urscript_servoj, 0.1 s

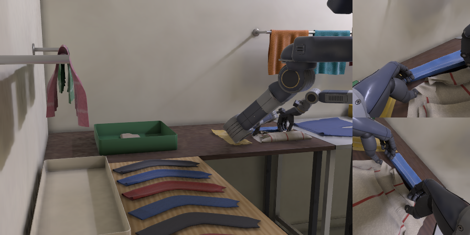R joints 32 65 -85 73 56 -45 18, 623 -75 17, 6 10 -99, 88 46 10, 19, tips 15 30 125, 21 64 126, 4 64 125, -12 64 122, -27 66 110. L joints 35 46 -86 85 -13 -53 83, 637 101 24, 48 -12 -87, -87 -19 -45, 27, tips 15 -26 124, 21 -68 125, 4 -68 125, -13 -68 122, -27 -70 110. Torso joints 485. Base. Camera -1135 972 468, 95 -25 -19, -26 -97 0
servoj([0.5588, 1.1389, -1.4923, 1.2820, 0.9714, -0.7829, 0.3191]) # right
rq_move(205) # right
set_thumb([0.015, 0.030, 0.125]) # right
set_index([0.021, 0.064, 0.126]) # right
set_middle([0.004, 0.064, 0.125]) # right
set_ring([-0.012, 0.064, 0.122]) # right
set_little([-0.027, 0.066, 0.110]) # right
servoj([0.6175, 0.8087, -1.4936, 1.4853, -0.2232, -0.9336, 1.4524]) # left
rq_move(184) # left
set_thumb([0.015, -0.026, 0.124]) # left
set_index([0.021, -0.068, 0.125]) # left
set_middle([0.004, -0.068, 0.125]) # left
set_ring([-0.013, -0.068, 0.122]) # left
set_little([-0.027, -0.070, 0.110]) # left
set_torso([0.485])
set_base([0.000, 0.000, 0.0000])

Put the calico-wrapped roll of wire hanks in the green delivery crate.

servoj([0.5479, 1.1391, -1.4892, 1.2663, 0.9742, -0.7772, 0.3144]) # right
rq_move(229) # right
set_thumb([0.015, 0.035, 0.125]) # right
set_index([0.021, 0.058, 0.126]) # right
set_middle([0.004, 0.059, 0.125]) # right
set_ring([-0.012, 0.059, 0.122]) # right
set_little([-0.027, 0.061, 0.110]) # right
servoj([0.6178, 0.8014, -1.4983, 1.4823, -0.2455, -0.9144, 1.4739]) # left
rq_move(193) # left
set_thumb([0.015, -0.028, 0.124]) # left
set_index([0.021, -0.067, 0.125]) # left
set_middle([0.004, -0.066, 0.125]) # left
set_ring([-0.013, -0.065, 0.122]) # left
set_little([-0.027, -0.067, 0.109]) # left
set_base([0.000, 0.000, -0.0004])
